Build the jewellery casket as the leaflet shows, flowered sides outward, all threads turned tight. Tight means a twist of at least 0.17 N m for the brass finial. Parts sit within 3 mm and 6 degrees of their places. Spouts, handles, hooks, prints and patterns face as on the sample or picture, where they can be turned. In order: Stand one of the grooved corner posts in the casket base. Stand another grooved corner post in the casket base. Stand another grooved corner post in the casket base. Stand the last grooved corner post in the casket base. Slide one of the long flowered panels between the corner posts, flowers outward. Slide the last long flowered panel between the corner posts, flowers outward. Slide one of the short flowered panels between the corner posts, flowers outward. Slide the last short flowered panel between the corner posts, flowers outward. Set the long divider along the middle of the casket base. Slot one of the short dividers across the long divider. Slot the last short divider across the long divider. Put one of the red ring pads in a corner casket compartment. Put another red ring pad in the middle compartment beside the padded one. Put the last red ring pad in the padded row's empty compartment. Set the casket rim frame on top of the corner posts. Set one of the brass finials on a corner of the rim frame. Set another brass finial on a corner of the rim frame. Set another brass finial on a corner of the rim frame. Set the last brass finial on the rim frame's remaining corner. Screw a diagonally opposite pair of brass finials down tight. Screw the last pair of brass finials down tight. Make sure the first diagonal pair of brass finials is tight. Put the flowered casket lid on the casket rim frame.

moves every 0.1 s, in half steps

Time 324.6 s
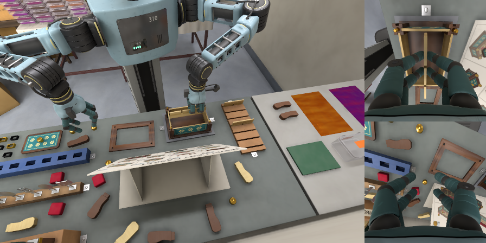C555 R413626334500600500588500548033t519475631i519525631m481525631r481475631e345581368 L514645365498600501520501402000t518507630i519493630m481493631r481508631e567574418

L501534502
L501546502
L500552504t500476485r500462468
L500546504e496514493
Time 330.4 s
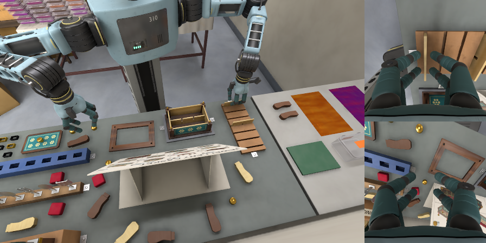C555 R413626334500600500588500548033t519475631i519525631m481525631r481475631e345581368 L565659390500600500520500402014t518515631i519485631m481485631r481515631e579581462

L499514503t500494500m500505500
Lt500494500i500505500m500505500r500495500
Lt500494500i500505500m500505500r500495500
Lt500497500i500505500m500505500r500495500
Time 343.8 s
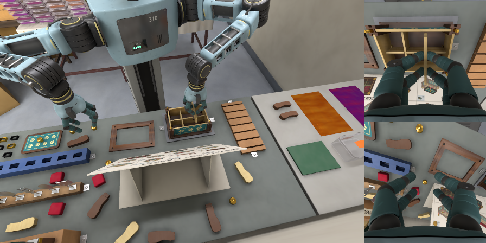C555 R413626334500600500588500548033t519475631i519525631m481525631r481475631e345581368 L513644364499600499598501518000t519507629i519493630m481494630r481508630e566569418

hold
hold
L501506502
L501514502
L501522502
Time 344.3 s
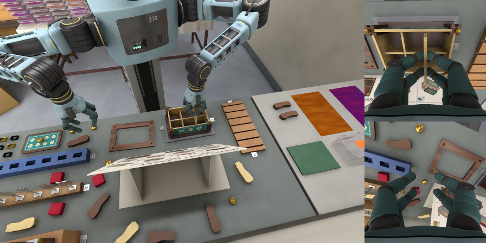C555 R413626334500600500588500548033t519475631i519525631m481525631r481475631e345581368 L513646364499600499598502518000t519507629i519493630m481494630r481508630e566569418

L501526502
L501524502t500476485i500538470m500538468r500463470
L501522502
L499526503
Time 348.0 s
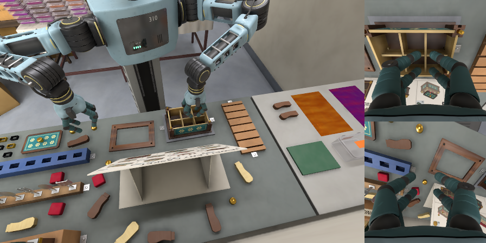C555 R413626334500600500588500548033t519475631i519525631m481525631r481475631e345581368 L513649364499600500598501519015t519515631i519484631m481484631r481516631e565570416

R492506493500502500500t500490500i500510500m500510500r500490500 L510492511
R476518479500506500500 L525482528
R456536457500510500500i500508500 L548466550
R436552436500514500500 L567452571
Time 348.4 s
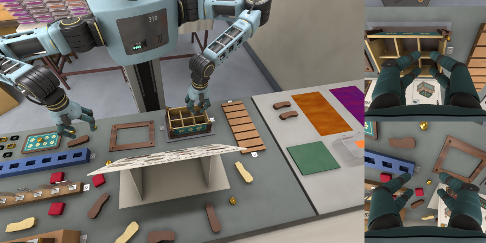C555 R408631329501600501589499545051t519466631i519534631m481533631r481467631e345581370 L518645369499600500598501519015t519515631i519484631m481484631r481516631e568569421

R422564421498518501500 L583442588
R411572413498520501500 L592440597
R408576410498520501500 L597446603
R406578406496520502500 L600452606
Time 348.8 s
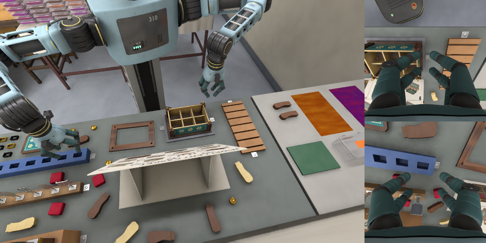C555 R394643314501600502594498535052t519466631i519534631m481534631r481466631e344581371 L534635385499600499598501519015t519515631i519484631m481484631r481516631e577568445

R409576409496520502500 L601460608
R415572415496520502500 L602464610
R430564432496516502500 L599470607
R451556451496510502500 L597474603
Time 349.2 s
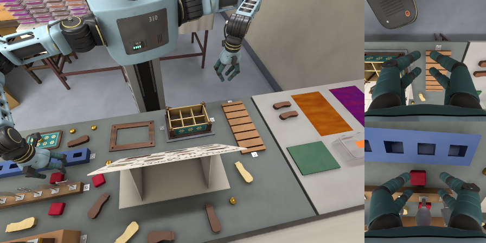C555 R380655300501600501597499524052t519466631i519534631m481534631r481466631e346582366 L551629403499600499598502519015t519516631i519484631m481484631r481516631e576576474

R470540472496506502500 L583480590
R487522488 L566486574
R496508497 L545492549
L525496528
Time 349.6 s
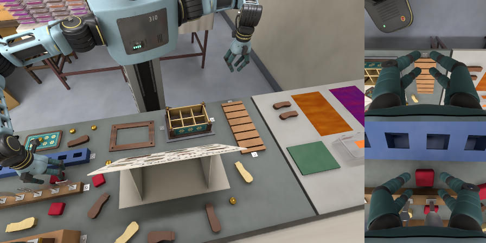C555 R378659297500600500597500523052t519466631i519534631m481534631r481466631e348582364 L561627415499600499598501519015t519516631i519484631m481484631r481516631e570584490

hold
hold
hold
hold
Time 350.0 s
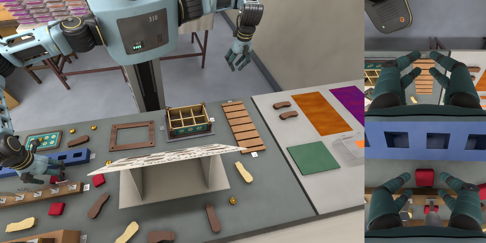C555 R378660297500600500597500523052t519466631i519534631m481534631r481466631e348582364 L562627415499600500598501519015t519516631i519484631m481484631r481516631e570584491

R499510503
R498520501500502500500
R498528501
R498526501t500505500i500495500m500495500r500505500
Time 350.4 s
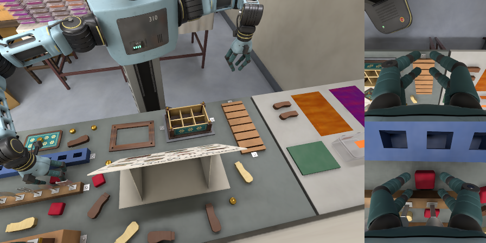C555 R378663297500600500598500522052t519466631i519534631m481534631r481466631e348583363 L562627415499600500598501519015t519516631i519484631m481484631r481516631e570584491

R499518503
R499510503t500505500i500495500m500495500r500505500
Rt500505500i500495500m500495500r500505500
Rt500502500r500503500
Rt500505499i500492498m500492498r500508498
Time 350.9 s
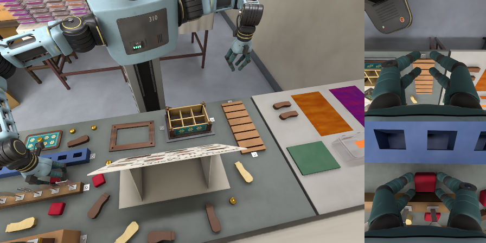C555 R377665297500600500598500522039t519472631i519528631m481528631r481472631e349583363 L562627415499600500598501519015t519516631i519484631m481484631r481516631e570584491

Rt500508498i500487497m500487497r500513497
R501494502i500487497m500487497r500513497
R501486502t500508498
R499468503
R499454503
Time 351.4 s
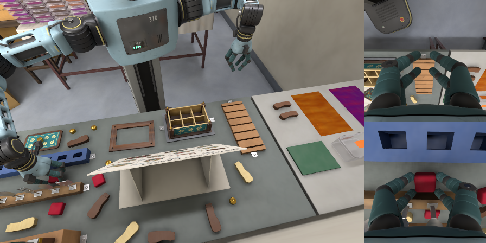C555 R377662297500600500598500522038t519473630i519527631m481527631r481473631e348583363 L562627415499600500598501519015t519516631i519484631m481484631r481516631e570584491

R499460503
hold
hold
R500498500
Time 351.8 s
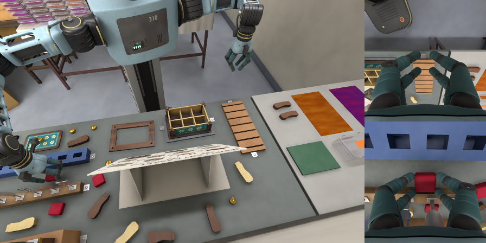C555 R377658297500600500598500522038t519473630i519527631m481527631r481473631e347582365 L562627415499600500598501519015t519516631i519484631m481484631r481516631e570584491

R500498500
hold
hold
R501470502
R504440504
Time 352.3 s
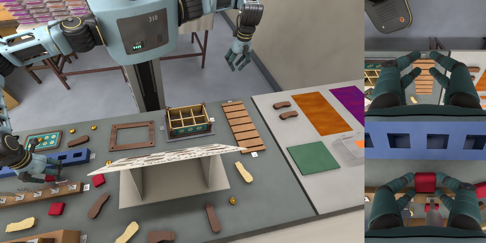C555 R377657297500600500598500522038t519473630i519527631m481527631r481473631e347582365 L562627415499600500598501519015t519516631i519484631m481484631r481516631e570584491

R519406511
R539390520
R575402534
R605428548
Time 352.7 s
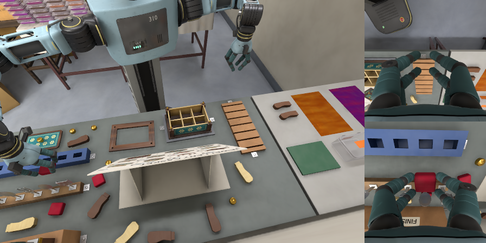C555 R383641300500600499598500522038t519473630i519527631m481527631r481473631e346581367 L562627415499600500598501519015t519516631i519484631m481484631r481516631e570584491

R628452559
R637464563
R641470566
R642472565502502499500
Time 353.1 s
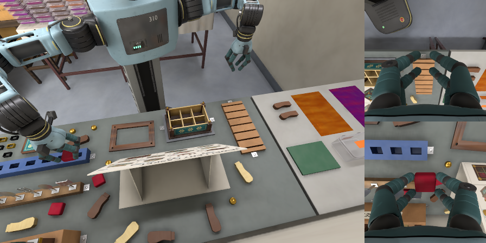C555 R406633309499600499598501522038t519473630i519527631m481527631r481473631e349581361 L562627415499600500598501519015t519516631i519484631m481484631r481516631e570584491

R643476567e553496433 Le502500499
R643480567e565494429
R643486567e577486426
R643492567
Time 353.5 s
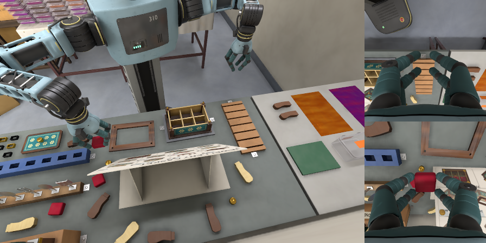C555 R430630320499600499598501521038t519473630i519527631m481527631r481473631e360580349 L562627415499600500598501519015t519516631i519484631m481484631r481516631e570585491

R643496567
R643500567
R643502567503500496500
R643502567
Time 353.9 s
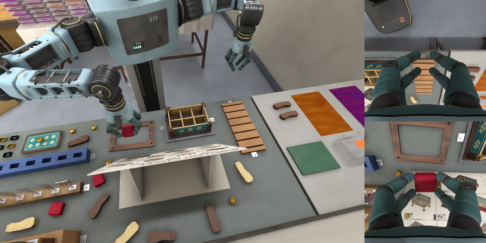C555 R454629331499600500598501521038t519473630i519527631m481527631r481473631e379579337 L562627415499600500598501519015t519516631i519484631m481484631r481516631e570585491

R645500566e645494458
R646500568e651492471
R644500568e654492485
R642500568e652496500
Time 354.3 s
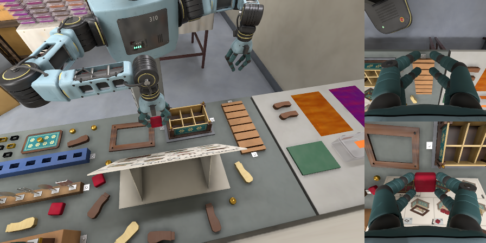C555 R479629341499600500598501521038t519473630i519527631m481527631r481473631e404578331 L562627415499600500598501519015t519516631i519484631m481484631r481516631e570585491

R642502568e650498514
R643502567501502497500e646498527
R643508567
R637516563
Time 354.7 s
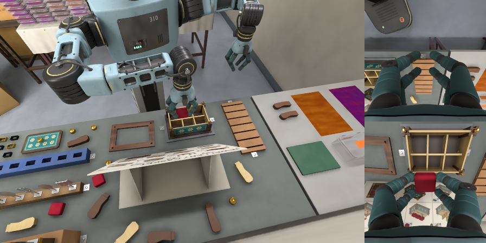C555 R504630352499600501598501520038t519473630i519527631m481527631r481473631e429577335 L563627416499600500598501519015t519516631i519484631m481484631r481516631e570585491

R613540555 L496498502
R584560543
R548568525
R522562513
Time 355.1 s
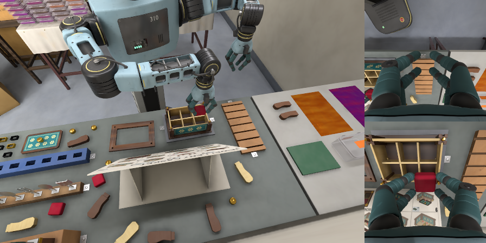C555 R520638360499600501598501520038t519473630i519527631m481527631r481473631e445581343 L563627416499600500598501519015t519516631i519484631m481484631r481516631e570585491

R504542504
hold
R498506501
hold
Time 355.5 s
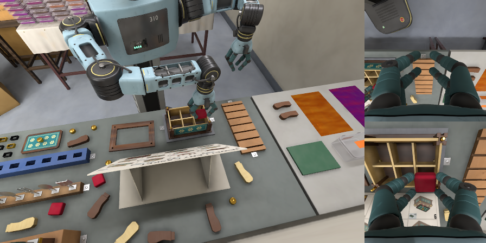C555 R521644360500600501598500520038t519473630i519527631m481527631r481473631e446584343 L562627416499600500598501519015t519516631i519484631m481484631r481516631e570585491

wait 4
R496498500
hold
hold
hold
R496510500
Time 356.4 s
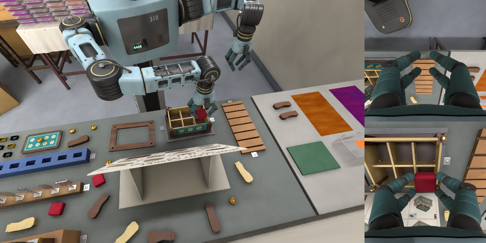C555 R521643360500600501598500520038t519473630i519527631m481527631r481473631e446584343 L562627416499600500598501519015t519516631i519484631m481484631r481516631e570585491

R495520498
R495526498
R496522500e504506503
R498514501e504500503 Le501502497
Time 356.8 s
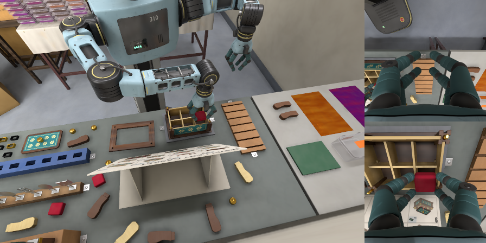C555 R521647360500600501598500520038t519473630i519527631m481527631r481473631e446586343 L562627416499600500598501519015t519516631i519484631m481484631r481516631e570584491

hold
hold
hold
hold
Rt500505499i500490498m500491498r500509498
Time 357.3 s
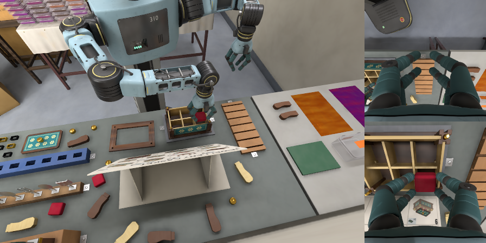C555 R521648360500600501598500520039t519472631i519528631m481528631r481472631e446585343 L562627416499600500598501519015t519516631i519484631m481484631r481516631e570585491

Rt500502500i500497500m500497500r500503500
Rt500499500i500501500m500501500r500499500
Rt500497500i500503500m500503500r500497500
Rt500496500i500504500m500504500r500496500
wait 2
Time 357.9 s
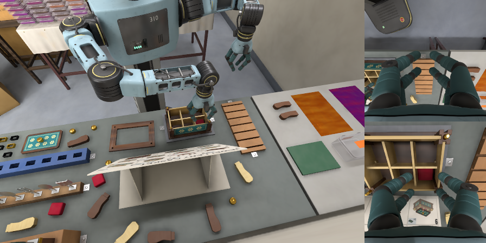C555 R521648360500600501598500520047t519468631i519532631m481532631r481468631e446585343 L562627416499600500598501519015t519516631i519484631m481484631r481516631e570585491

hold
Rt500499500
hold
R496496502
R496478502
R496458500
R497446499498500501500
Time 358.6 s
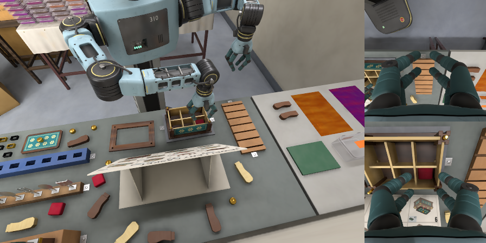C555 R521645360500600501598500520048t519468631i519532631m481532631r481468631e446584343 L562627416499600500598501519015t519516631i519484631m481484631r481516631e570585491

R497446499
R498462501
R496480502
hold
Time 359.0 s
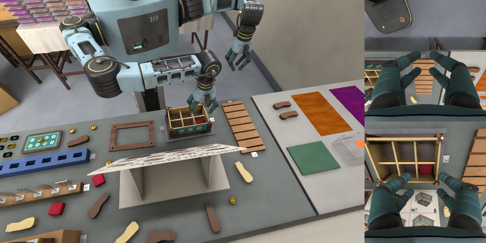C555 R521638360500600500598500520048t519468631i519532631m481532631r481468631e446581343 L562627416499600500598501519015t519516631i519484631m481484631r481516631e570585491

hold
hold
R498470501t500498500i500503500m500503500r500497500
R496438500499502498500
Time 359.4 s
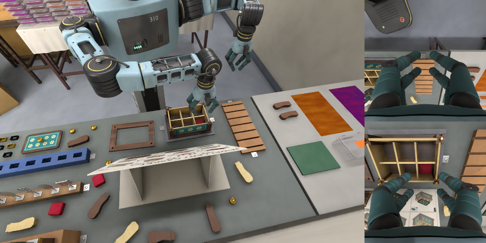C555 R521636360500600500598500520050t519467631i519533631m481533631r481467631e446581343 L562627416499600500598501519015t519516631i519484631m481484631r481516631e570585491

R479406495499512498500i500502500
R457398486500526500500e464450482
R417420468500550500500e426456464
R380452453500570500500
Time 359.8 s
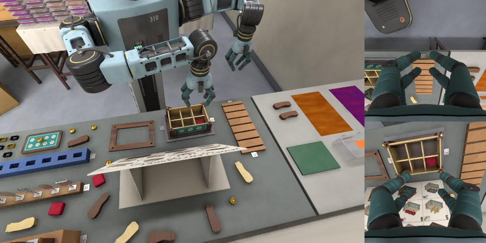C555 R512621357501600499600499501052t519466631i519534631m481534631r481466631e440573340 L563627416499600500598501519015t519516631i519484631m481484631r481516631e570585491

R356478445501586502500
R347488441503592501500
R345490441503594501500
R345490441501594502500e346496488
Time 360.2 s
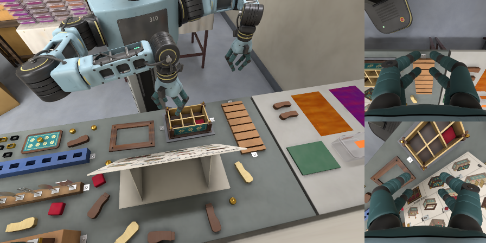C555 R487618346502600500587499450052t519466631i519534631m481535631r481466631e415572332 L562627416499600500598501519015t519516631i519484631m481484631r481516631e570585491

R346490443502596504500
R346490443502596504500
R347490441501596502500
R346490439501594502500
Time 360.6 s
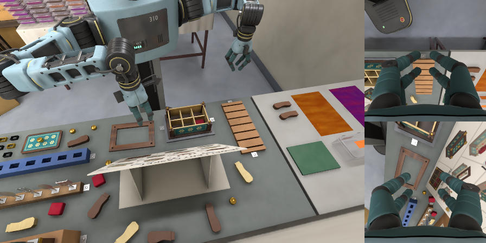C555 R462616336501600500547499412052t519466631i519534631m481535631r481466631e389573334 L562627416499600500598501519015t519516631i519484631m481484631r481516631e569585491

R347492436501594502500
R349492435501596502500
R352494429502596504500
R358494422501598502500
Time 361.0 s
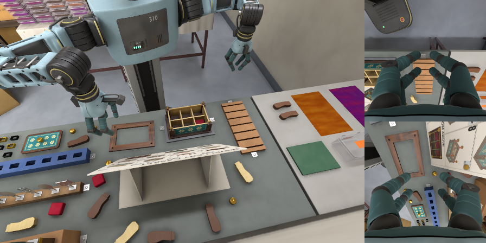C555 R437615324501600500493500400052t519466631i519534631m481535631r481466631e366576344 L562627416499600500598501519015t519516631i519484631m481484631r481516631e570585491

R362498413501598502500
R367500406501596502500
R374502396499596503500
R382502389499596503500
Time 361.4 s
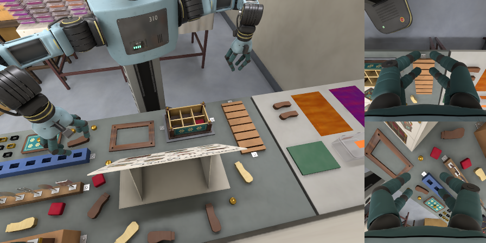C555 R415615307501600500441501419052t519466631i519534631m481535631r481466631e356578353 L562627416499600500598501519015t519516631i519484631m481484631r481516631e570585491

R391504380499594503500
R397506375499592503500e520492481
R405510369499590503500e534488469
R414520369499586503500
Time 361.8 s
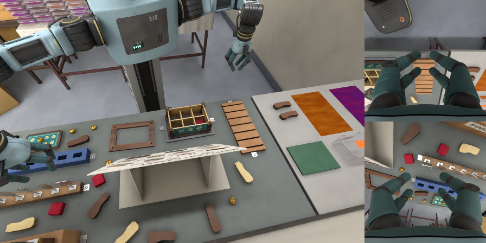C555 R398616286501600502408502461052t519466631i519534631m481535631r481466631e359577350 L562627416499600500598501519015t519516631i519484631m481484631r481516631e570585491

R429556386497572504500
R446594411497556504500
R464630442496538502500
R477648467496522502500
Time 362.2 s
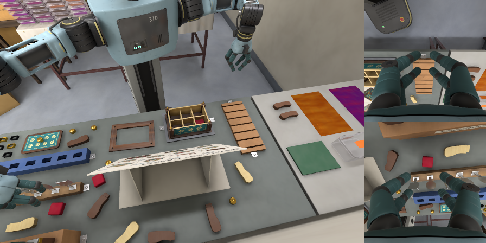C555 R390632271501600502400501492052t519466631i519534631m481535631r481466631e367579344 L562627415499600500598501519015t519516631i519484631m481484631r481516631e570585491

R487650487
R493642495496504502500
R496618500
R498590501
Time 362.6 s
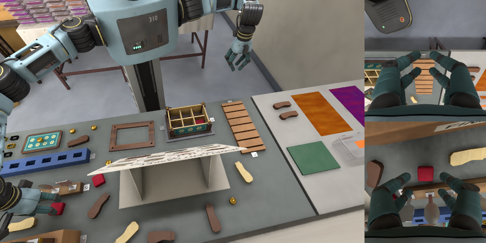C555 R389655269501600501400501495052t519466631i519534631m481535631r481466631e369586342 L562627415499600500598501519015t519516631i519484631m481484631r481516631e570585491

R499554503
R499524503
hold
hold
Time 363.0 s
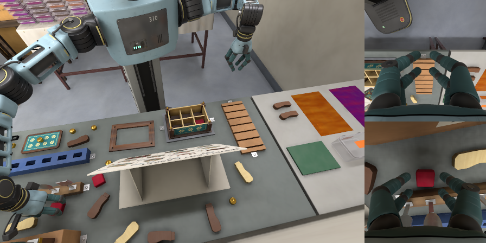C555 R389660269500600500400500495052t519466631i519534631m481535631r481466631e370588342 L562627416499600500598501519015t519516631i519484631m481484631r481516631e570585491

hold
hold
hold
R502498504
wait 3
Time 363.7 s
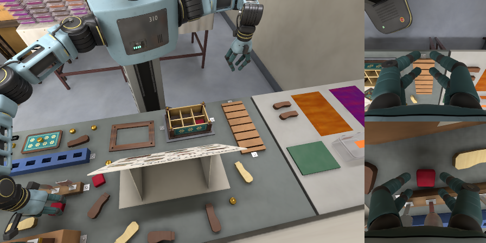C555 R389660270500600500400500495052t519466631i519534631m481535631r481466631e370588342 L562627416499600500598501519015t519516631i519484631m481484631r481516631e570585491

R499510503500502500500
R497520504500504500500
R497526504e507502496
R499526503t500505500i500495500m500495500r500505500
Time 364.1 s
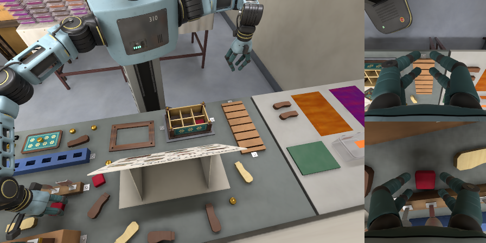C555 R389663270500600500400500497052t519466631i519534631m481534631r481466631e370589342 L562627415499600500598501519015t519516631i519484631m481484631r481516631e570585491

R501518502
R499510503i500495500m500495500r500505500
R499504503t500504500i500495500m500495500r500505500
Rt500501500i500498499m500497499r500502500
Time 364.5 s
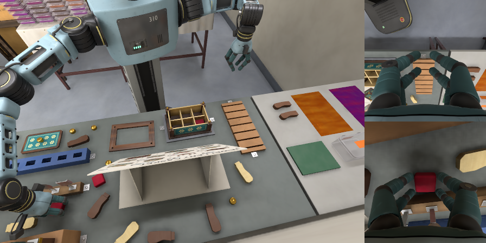C555 R389665270500600500400500497041t519471631i519529631m481529631r481471631e371589341 L562627416499600500598501519015t519516631i519484631m481484631r481516631e570585491

Rt500504500i500493499m500492499r500507499
Rt500507498i500488497m500488497r500511497
R499494503t500509498i500486497m500487497r500513497
R499486503
R501466502
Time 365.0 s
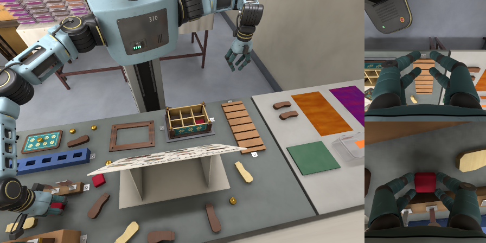C555 R389664270500600500400500497038t519473630i519527631m481527631r481473631e371589342 L562627415499600500598501519015t519516631i519484631m481484631r481516631e570585491

R501452502
R501458502
hold
hold
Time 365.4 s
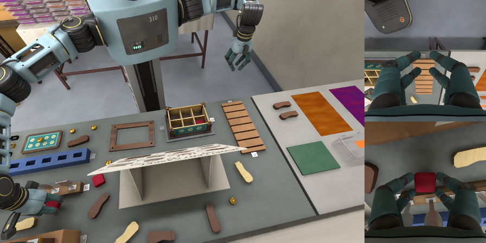C555 R389658270500600500400500497038t519473630i519527631m481527631r481473631e369587342 L562627416499600500598501519015t519516631i519484631m481484631r481516631e570585491

hold
hold
R499470503
R499436503
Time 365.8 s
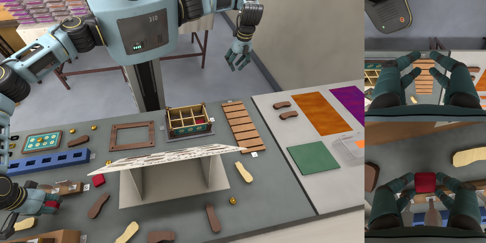C555 R389656270500600500400500497038t519473630i519527631m481527631r481473631e369587342 L562627415499600500598501519015t519516631i519484631m481484631r481516631e570585491

R499396503
R502368504500498500500
R504352509500496500500
R511346517500490500500
